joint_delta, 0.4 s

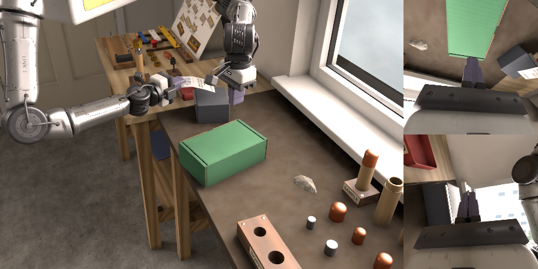R joints 11 31 -68 112 -52 8 -16, 286 66 136, 24 97 0, 0 0 100, 0. L joints 67 6 -77 75 65 -94 -49, 546 -40 199, 0 0 -100, -91 42 1, 0. Torso joints 411. Base. Camera 952 -883 738, -43 70 -58, 86 52 -1

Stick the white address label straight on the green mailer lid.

R606575487497555587574499 L500500500501500500501502 B500500500
